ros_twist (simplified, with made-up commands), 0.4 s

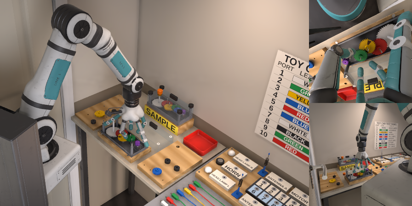R 468 -138 882, -1 -1 -100, 99 -13 0, 49, tips 0 -33 146, 111 -36 131, 19 26 147, -19 27 146, -110 -35 132. Base. Camera -640 -737 1928, 75 34 -58, 45 -89 7

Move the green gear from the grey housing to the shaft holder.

twist: {linear: {x: 0.000, y: 0.001, z: -0.063}, angular: {x: 0.00, y: 0.00, z: 0.00}}
gripper: {position: 0.049}
thumb: {thumb_x: 0.000, thumb_y: 0.000, thumb_z: 0.000}
index: {index_x: 0.000, index_y: 0.000, index_z: 0.000}
middle: {middle_x: 0.000, middle_y: 0.000, middle_z: 0.000}
ring: {ring_x: 0.000, ring_y: 0.000, ring_z: 0.000}
little: {little_x: 0.000, little_y: 0.000, little_z: 0.000}
cmd_vel: {linear: {x: 0.000, y: 0.000}, angular: {z: 0.000}}
